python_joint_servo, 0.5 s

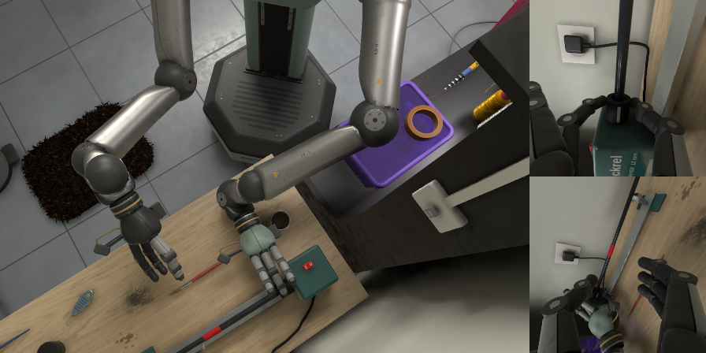R joints 48 -13 26 75 -73 -65 172, 776 -64 132, 64 60 -48, -3 -61 -79, 59, tips 0 -39 145, 23 38 147, 0 38 147, -23 38 147. L joints 75 13 -100 71 -31 -101 139, 762 174 71, 76 65 -2, -3 0 -100, 30, tips 0 25 145, 23 -102 129, 0 -23 147, -23 -100 132. Torso joints 588. Camera 771 132 1011, -26 -5 -97, -21 98 1
right.servo_j([0.829, -0.226, 0.456, 1.316, -1.272, -1.137, 2.999])
right.gripper.move(0.059)
right.move_thumb(0.000, -0.039, 0.145)
right.move_index(0.023, 0.038, 0.147)
right.move_middle(0.000, 0.038, 0.147)
right.move_ring(-0.023, 0.038, 0.147)
left.servo_j([1.305, 0.235, -1.750, 1.235, -0.537, -1.766, 2.419])
left.gripper.move(0.030)
left.move_thumb(0.000, 0.025, 0.145)
left.move_index(0.023, -0.102, 0.129)
left.move_middle(0.000, -0.023, 0.147)
left.move_ring(-0.023, -0.100, 0.132)
torso.move(0.588)

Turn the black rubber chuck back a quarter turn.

right.servo_j([0.829, -0.226, 0.458, 1.318, -1.276, -1.138, 3.001])
right.gripper.move(0.060)
right.move_thumb(0.000, -0.040, 0.145)
left.servo_j([1.305, 0.235, -1.746, 1.237, -0.538, -1.767, 2.416])
left.gripper.move(0.011)
left.move_thumb(0.000, -0.004, 0.131)
left.move_index(0.023, -0.094, 0.136)
left.move_middle(0.000, 0.020, 0.123)
left.move_ring(-0.023, -0.093, 0.137)
